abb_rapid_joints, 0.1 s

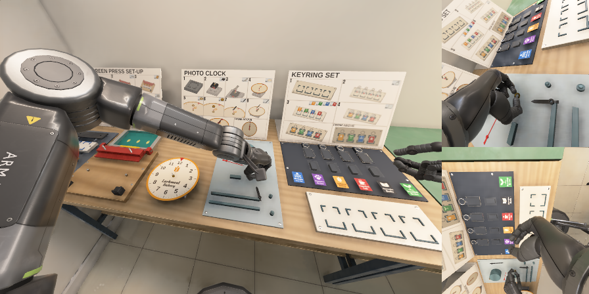R joints 93 78 -59 100 -76 93 -26, 498 -379 973, 56 67 -50, -32 -38 -87, 10, tips 15 35 124, 23 59 125, 6 59 125, -10 41 66, -22 39 60. L joints 126 16 -126 104 75 -27 52, 504 -46 824, 2 -3 -100, -64 76 -3, 2, tips 18 -33 106, 19 -58 108, 6 -43 68, -10 -40 59, -21 -40 54. Torso joints 169. Base. Head 10 32. Camera 175 13 1254, 72 15 -68, 17 -99 -3
T_ROB_R: MoveAbsJ [93.4,78.5,-58.7,100.0,-76.5,93.3,-26.0], vmax, fine, tool0;
T_ROB_R: g_MoveTo 9.6;
T_ROB_R: Set_thumb [15.1,34.5,124.3];
T_ROB_R: Set_index [23.2,59.0,125.2];
T_ROB_R: Set_middle [5.9,59.2,125.0];
T_ROB_R: Set_ring [-10.2,40.5,65.6];
T_ROB_R: Set_little [-21.6,39.3,59.5];
T_ROB_L: MoveAbsJ [126.4,16.2,-125.6,104.4,75.5,-27.0,51.7], vmax, fine, tool0;
T_ROB_L: g_MoveTo 2.5;
T_ROB_L: Set_thumb [17.7,-33.4,106.3];
T_ROB_L: Set_index [18.7,-58.1,108.1];
T_ROB_L: Set_middle [6.5,-43.5,67.5];
T_ROB_L: Set_ring [-9.6,-40.0,59.4];
T_ROB_L: Set_little [-21.2,-39.8,54.4];
Set_torso [169.1];
Set_base [0.0,0.0,0.0];
Set_head [9.9,32.0];

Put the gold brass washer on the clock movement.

T_ROB_R: MoveAbsJ [94.3,78.5,-59.8,99.9,-76.3,93.2,-26.0], vmax, fine, tool0;
T_ROB_R: g_MoveTo 9.2;
T_ROB_R: Set_thumb [15.2,34.8,124.3];
T_ROB_R: Set_index [23.2,59.1,125.2];
T_ROB_R: Set_ring [-10.2,40.3,66.1];
T_ROB_R: Set_little [-21.3,39.4,59.6];
T_ROB_L: MoveAbsJ [126.0,17.2,-123.7,104.4,77.1,-28.7,49.5], vmax, fine, tool0;
T_ROB_L: g_MoveTo 0.5;
T_ROB_L: Set_thumb [18.4,-36.7,104.4];
T_ROB_L: Set_index [19.4,-53.7,105.9];
T_ROB_L: Set_middle [6.5,-43.5,65.3];
T_ROB_L: Set_ring [-9.6,-41.0,58.2];
T_ROB_L: Set_little [-21.2,-40.8,52.9];
Set_head [9.8,32.0];
